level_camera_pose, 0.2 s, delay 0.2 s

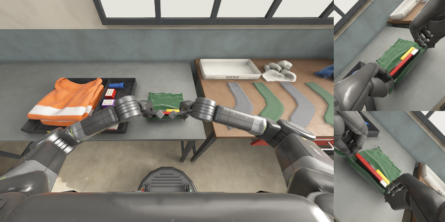R 88 501 316, 0 100 -1, -21 1 98, 0, tips 17 44 122, 21 57 126, 4 52 124, -12 48 122, -28 50 109. L -92 490 308, -1 100 -3, -20 -3 -98, 0, tips 16 -53 119, 22 -56 126, 4 -49 124, -13 -48 122, -28 -50 109. Base. Head 0 52. Camera 562, 0 82 58, 100 0 0
R522625329500600499479501598000t500500500i500500500m500500500r500500500l500500500 L477622327499600497480497402000t500500500i500500500m500500500r500500500l500500500 B500500500 E500500

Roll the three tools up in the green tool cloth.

R522623333501600494479507598000t505537476i498472486m501490495r500501500l500501500 L477619332498600493480493402000t505472481i498526487m501508495r500499500
